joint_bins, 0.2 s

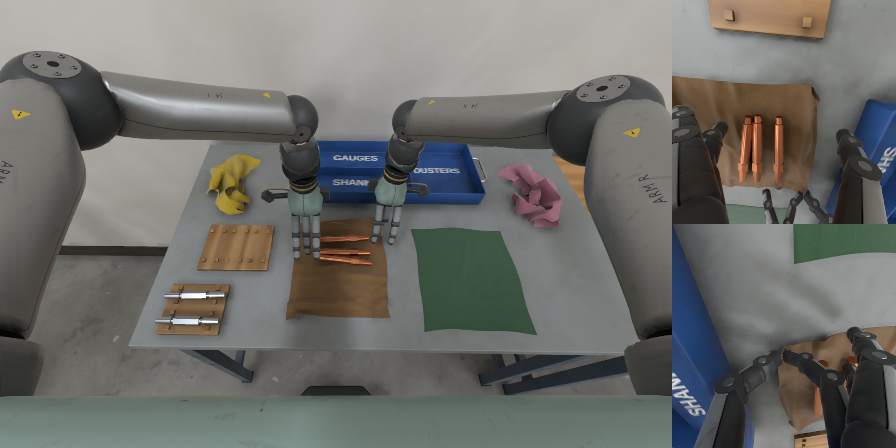R joints 93 16 -124 68 -56 23 -34, 605 -122 30, -9 13 -99, -100 -1 9, 0, tips 0 -10 145, 23 77 145, 0 5 145, -23 77 145. L joints 96 15 -115 86 -67 8 -19, 551 67 73, -1 -1 -100, 100 -1 -1, 126, tips 0 72 146, 23 -99 132, 0 -73 147, -23 -96 134. Torso joints 813. Base. Head 0 54. Camera 130 0 669, 58 0 -82, 0 -100 0

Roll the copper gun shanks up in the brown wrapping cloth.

128 128 128 128 128 128 128 0 128 128 128 128 128 128 128 128 128 128 128 128 128 128 128 128 128 128 128 255 128 127 128 128 128 128 128 128 128 128 126 127 128 128 128 128 128 128
